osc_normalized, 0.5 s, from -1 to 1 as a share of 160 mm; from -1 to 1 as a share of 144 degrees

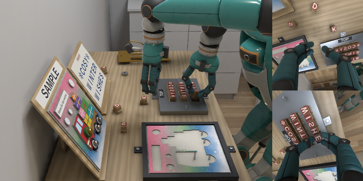R 390 106 893, 10 -14 -98, -84 52 -16, 15, tips 0 -16 146, 12 17 147, -12 16 146. L 551 160 955, 0 -1 -100, -52 -86 1, 21, tips 0 20 146, 12 -18 146, -12 -19 147. Base. Camera 759 965 1408, -17 -86 -49, -98 20 -1

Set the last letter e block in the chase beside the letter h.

[0.019, -0.015, -0.031, 0.011, 0.048, 0.000, 0.79, 0.000, 0.000, 0.000, 0.000, 0.000, 0.000, 0.000, 0.000, 0.000, 0.000, 0.000, 0.000, 0.000, 0.000, 0.000, 0.68, 0.000, 0.000, 0.000, 0.000, 0.000, 0.000, 0.000, 0.000, 0.000, 0.000, 0.000, 0.000]
